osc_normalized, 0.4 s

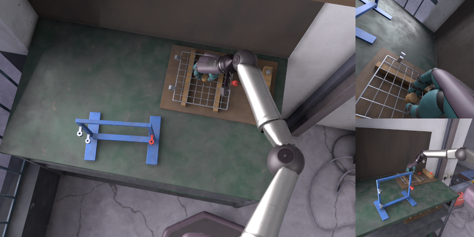R 671 299 882, 0 0 -100, -1 100 0, 18, tips 15 29 125, 24 63 126, 6 62 126, -10 40 66, -21 39 59. Base. Camera 153 200 2282, 23 9 -97, 36 -93 0

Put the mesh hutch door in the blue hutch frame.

[-0.003, -0.003, 0.003, 0.000, 0.000, 0.000, 0.97, 0.004, 0.074, -0.029, -0.005, -0.029, -0.016, -0.006, -0.022, -0.022, 0.001, -0.005, -0.023, 0.001, 0.003, -0.018, 0.000, 0.000, 0.000]
